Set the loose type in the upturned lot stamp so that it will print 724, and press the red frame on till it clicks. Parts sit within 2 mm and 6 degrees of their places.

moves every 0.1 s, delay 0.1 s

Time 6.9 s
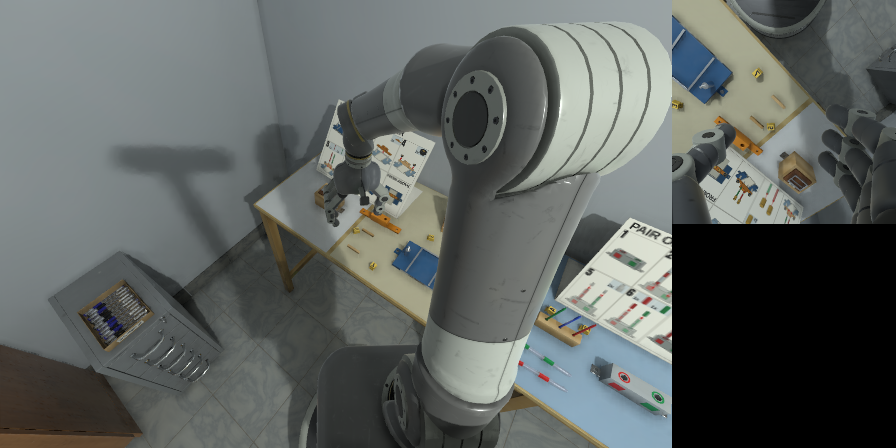C553 R512648377500600500400500492096t500434676i530553678m500553678r470553678e535527297

R510516494500490500500t500511500i500488500m500488500r500488500
R510517494500489500500t500511500i500488500m500488500r500488500
R510517495500489500500t500512500i500488500m500488500r500488500
R511516495500489500500t500512500i500494500m500494500r500494500
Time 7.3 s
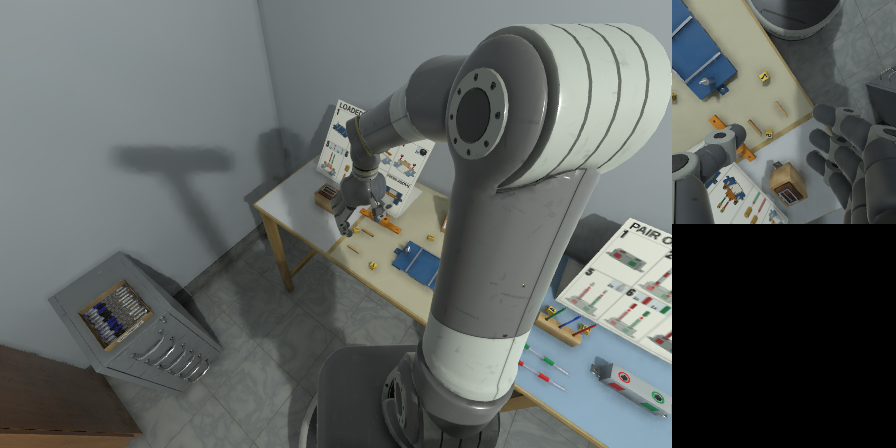C553 R516656375500600500403500476070t500446676i530539678m500539678r470539678e536528298

R511516494501489500500t500512500i500495500m500495500r500495500
R511516494501490500500t500512500i500496500m500496500r500496500
R510516495500490500500t500512500
R509517495500489500500t500501500i500499500m500499500r500499500
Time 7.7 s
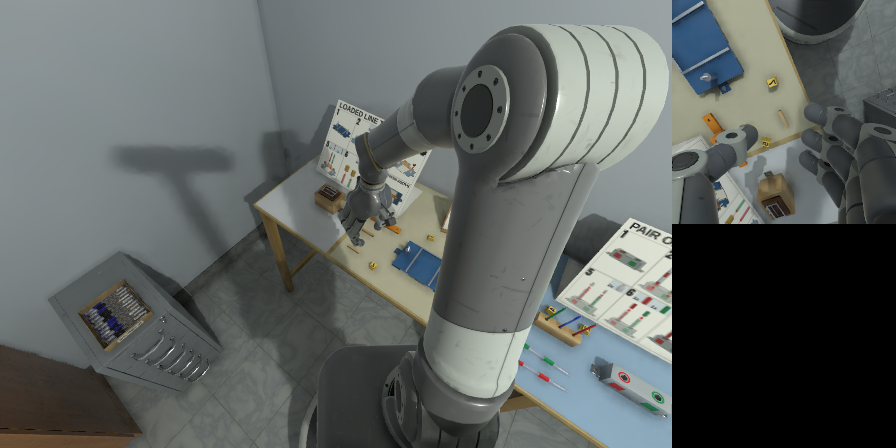C553 R522664372500600500409500458045t500461676i530529678m500529678r470529678e538529301

R509517495500489500500t500503499i500497500m500497500r500497500
R509516495500490500500t500502500i500500501m500500501r500500501
R508516496500490500500t500505500i500499500m500499500r500499500
R507516496500490500500t500503500i500501500m500501500r500501500
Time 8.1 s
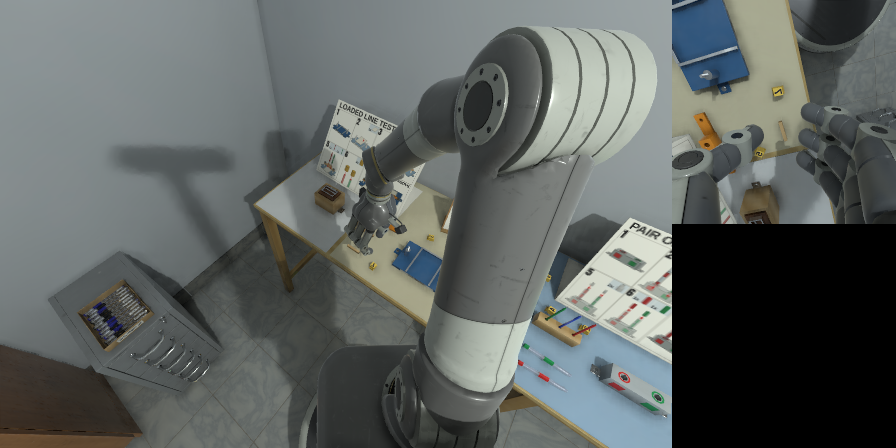C553 R526672370500600500417500444037t500466676i530526678m500526678r470526678e540530304

R506515496500491500500i500499499m500499499r500499499
R505514497500492500500t500502500i500501500m500501500r500501500
R505513498500493500500
R504513498500495500500t500502500i500501500m500501500r500501500
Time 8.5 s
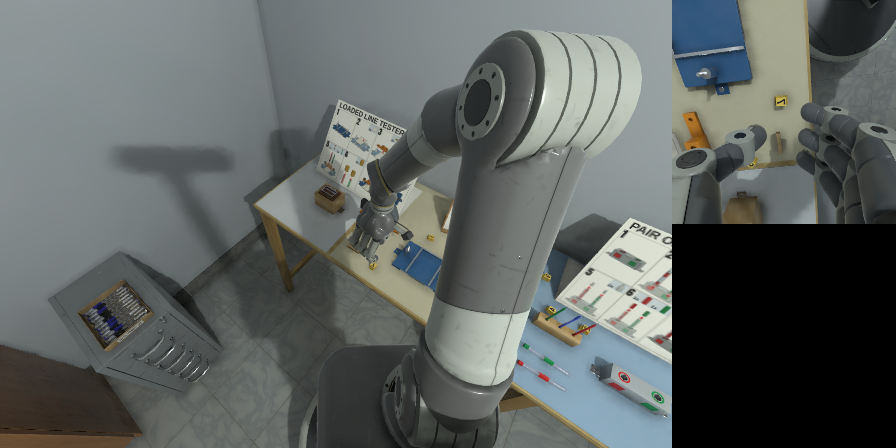C553 R528678369500600500425500433034t500468676i530526678m500526678r470526678e542532308

R503513498501497500500
R502511499501498500500
R502510499
R502510499
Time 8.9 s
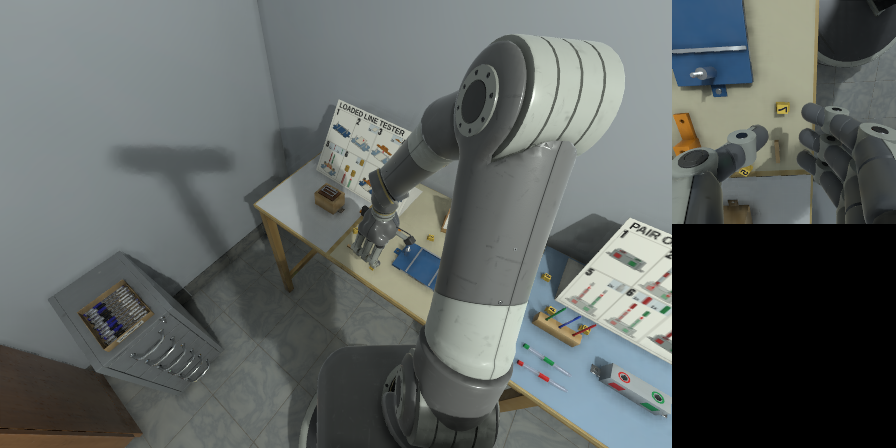C553 R530684368500600500431500428033t500470676i530527678m500527678r470527678e543534312

R501509499
R500508500
R500508500
R500507500
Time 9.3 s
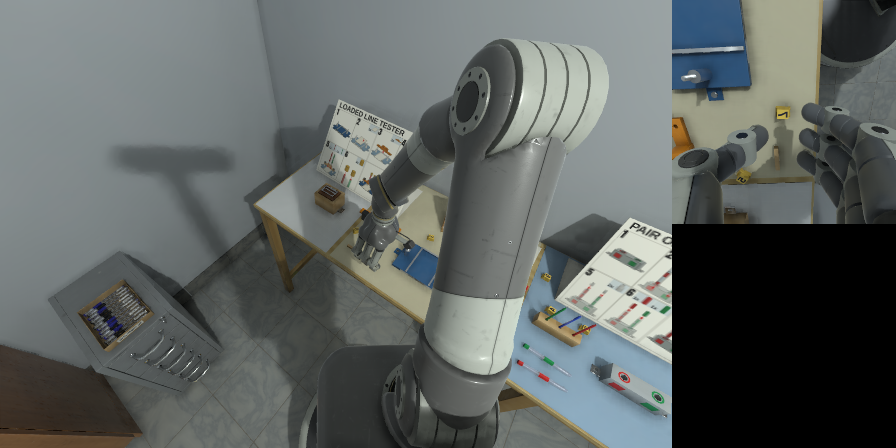C553 R530688367500600500431500428033t500471676i530527678m500527678r470527678e543536315

R500505500
R500504500
R500504500
hold
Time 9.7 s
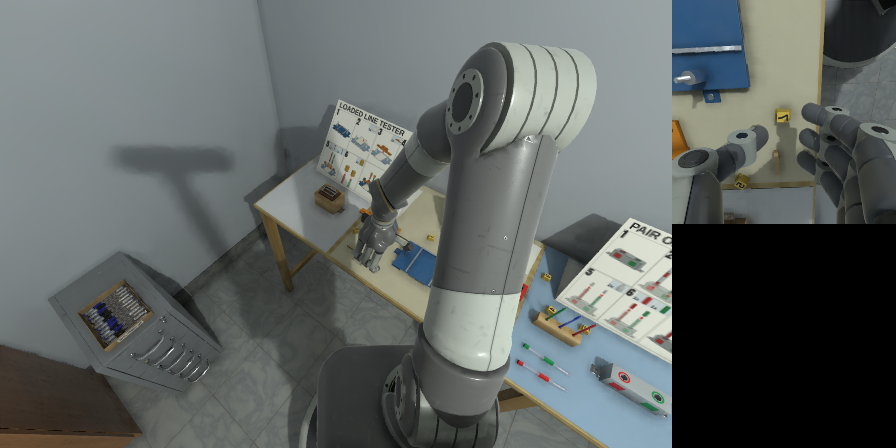C553 R530691368500600500431500428033t500471676i530527678m500527678r470527678e543538317

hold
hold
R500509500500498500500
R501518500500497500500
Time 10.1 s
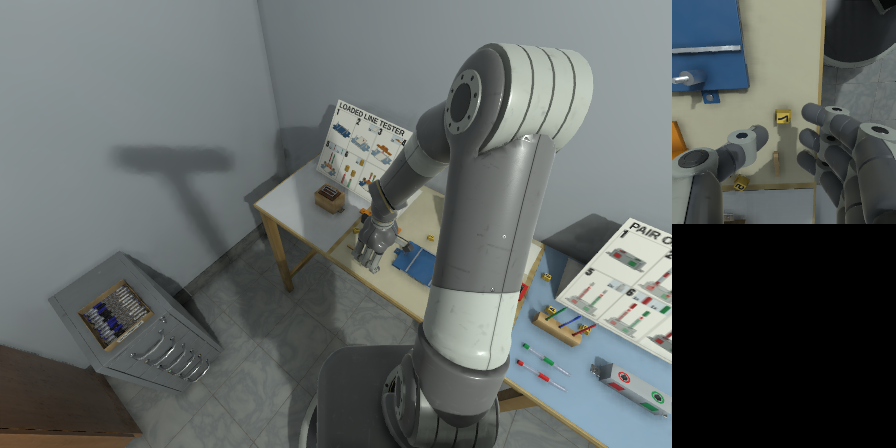C553 R530692368500600500431500428033t500471676i530527678m500527678r470527678e543538318

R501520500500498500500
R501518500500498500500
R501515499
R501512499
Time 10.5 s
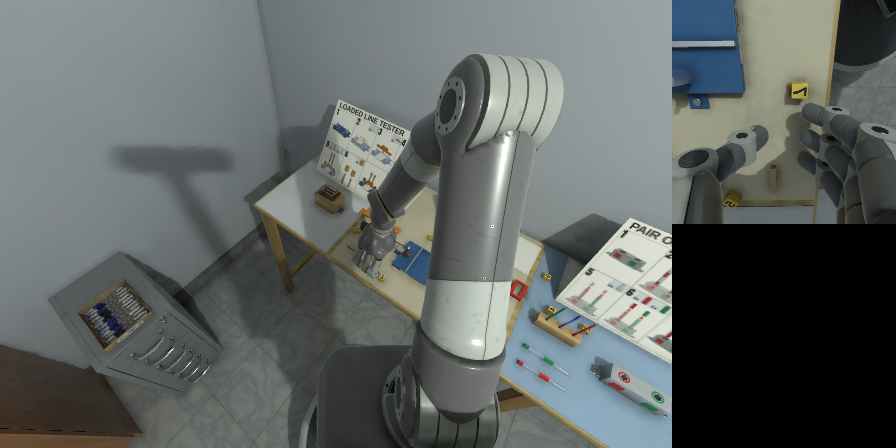C553 R531700367500600500434500425033t500471676i530527678m500527678r470527678e543543324

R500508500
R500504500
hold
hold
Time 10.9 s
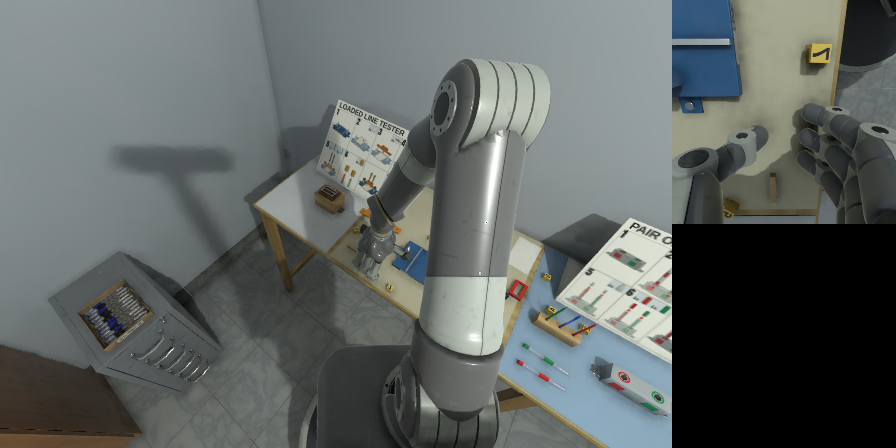C553 R531704367500600500434500425033t500471676i530527678m500527678r470527678e543545327

hold
R500493500
R500485500
R500480499
R500480500
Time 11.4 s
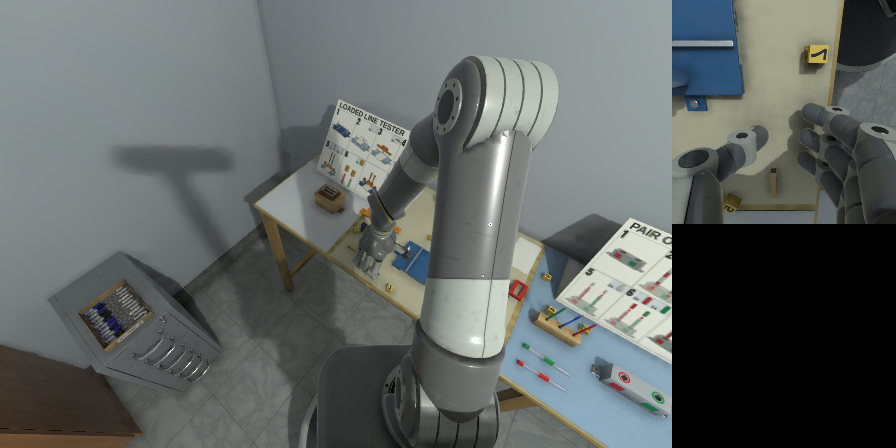C553 R531702367500600500434500425033t500471676i530527678m500527678r470527678e543543324

R500483501
R500488500
R500494500
hold
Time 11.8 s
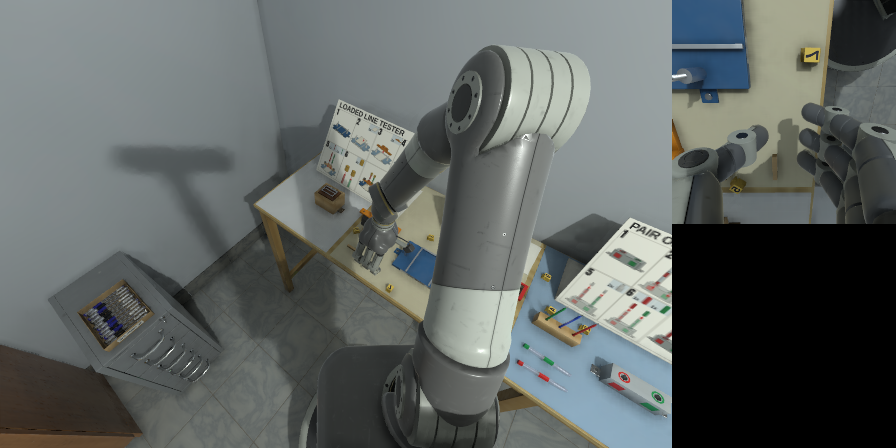C553 R531693367500600500434500425033t500471676i530527678m500527678r470527678e544539319

hold
R500500500
R501500499
R504500492
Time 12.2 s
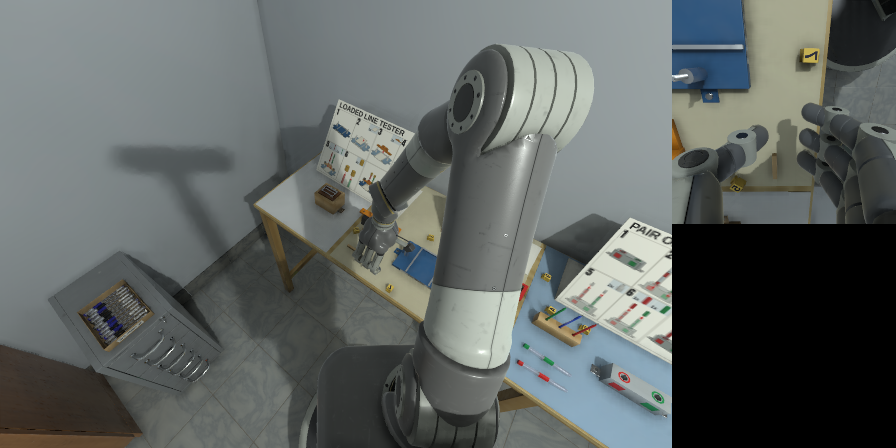C553 R531693367500600500434500425033t500471676i530527678m500527678r470527678e544539318

R509500484
R514499475
R517499470
R517500470
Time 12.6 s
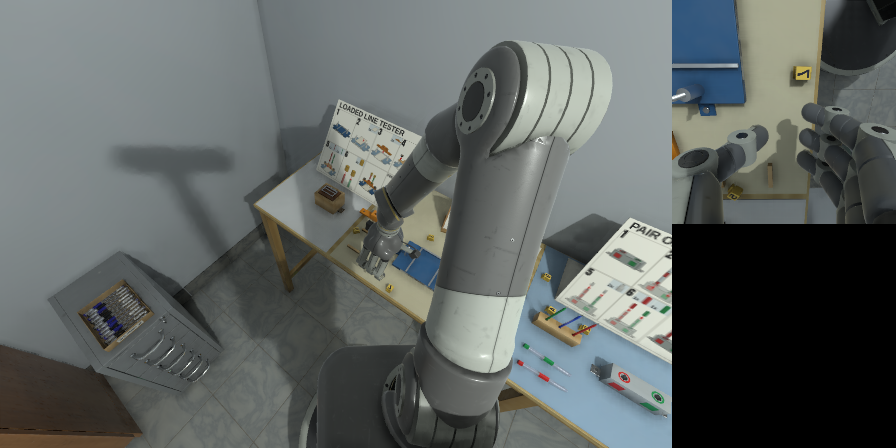C553 R535693361500600500434500425033t500471676i530527678m500527678r470527678e546536315

R515500474
R511500481
R508500486
R504500492
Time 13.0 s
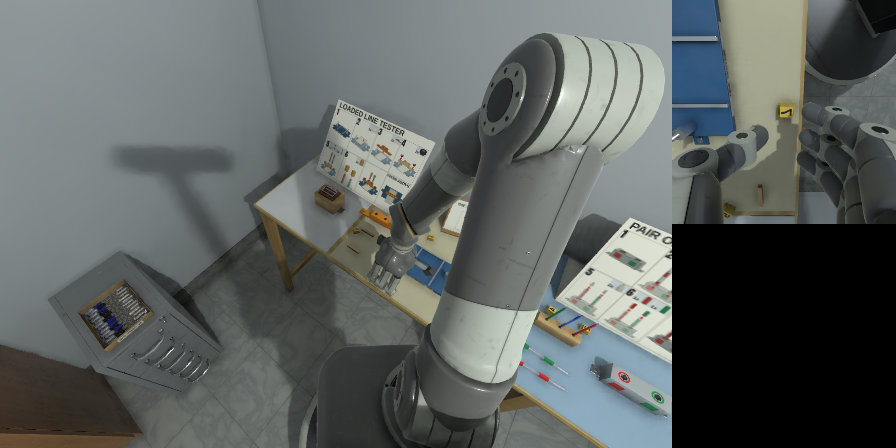C553 R541693349500600500434500425033t500471676i530527678m500527678r470527678e548533309

hold
hold
hold
R501509500500499500500
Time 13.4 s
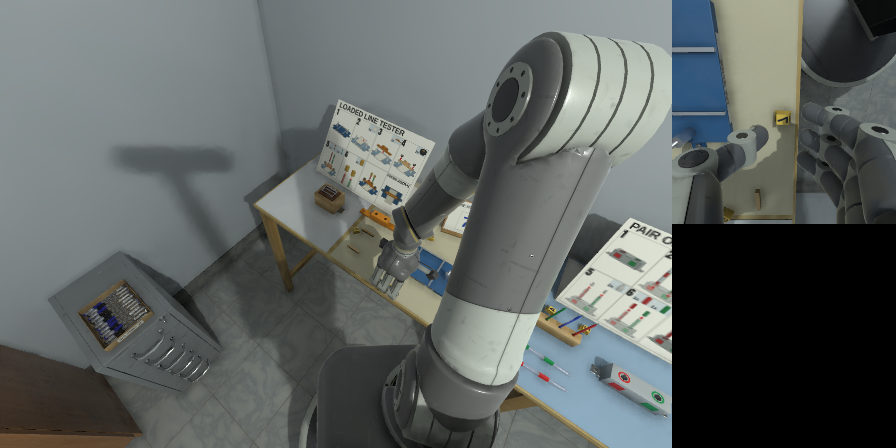C553 R542693347500600500434500425033t500471676i530527678m500527678r470527678e549533308

R501517500500497500500
R501519501500497500500
R501517501
R500514500
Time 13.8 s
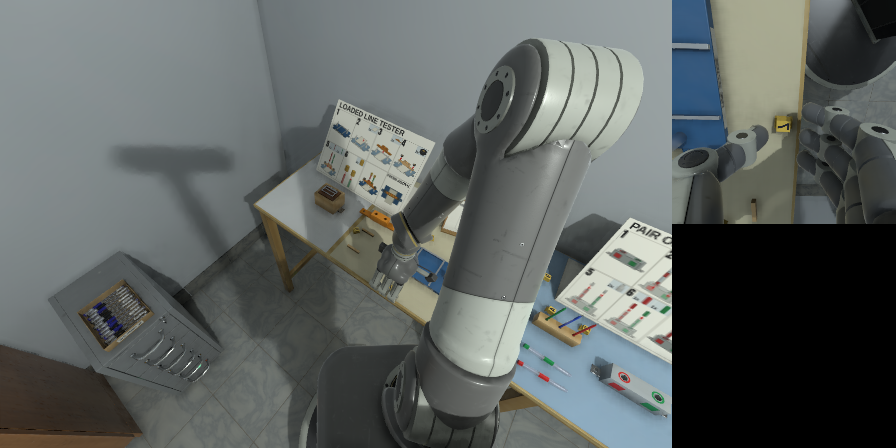C553 R542699347500600500436500423033t500471676i530527678m500527678r470527678e549536314

R500511500
R500507500
R500503500
R500501500
